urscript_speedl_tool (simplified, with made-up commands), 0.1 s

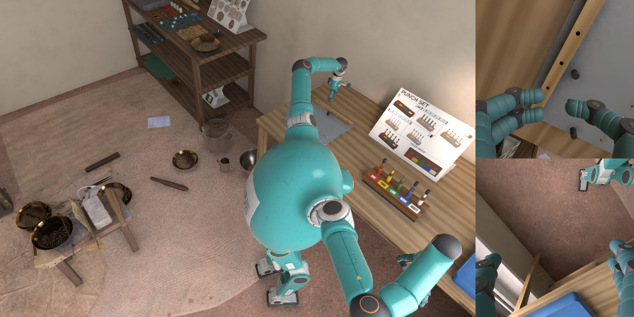R 574 1068 412, 0 100 0, -8 0 100, 126, tips 0 -75 146, 12 74 147, -12 74 147. L 549 1197 1528, 2 100 6, -46 7 -89, 21, tips 0 20 129, 12 -18 131, -12 -18 131. Base. Camera 1306, 0 75 66, 100 0 0

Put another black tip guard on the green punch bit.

right: speedl(in_tool([0.000, 0.000, 0.000, 0.00, 0.00, 0.00]), a=5)
right: rq_move(0)
right: set_thumb([0.000, 0.000, 0.000])
right: set_index([0.000, 0.000, 0.000])
right: set_middle([0.000, 0.000, 0.000])
left: speedl(in_tool([0.000, 0.000, 0.000, 0.00, 0.00, 0.00]), a=5)
left: rq_move(212)
left: set_thumb([0.000, 0.000, 0.000])
left: set_index([0.000, 0.000, 0.000])
left: set_middle([0.000, 0.000, 0.000])
set_base([-0.093, -0.014, 0.32])
